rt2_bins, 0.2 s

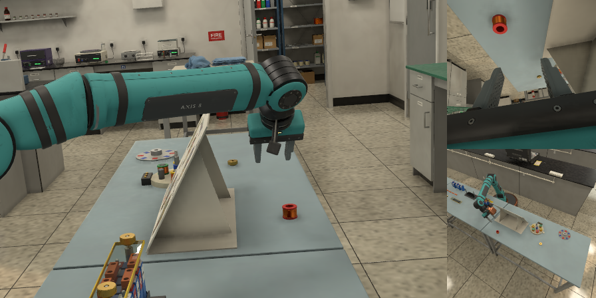R 882 438 172, 2 63 -78, -100 4 0, 55. Base. Camera 655 -787 488, 10 97 -23, 99 -12 -8

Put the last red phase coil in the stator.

0 141 148 99 137 127 136 127 128 128 128
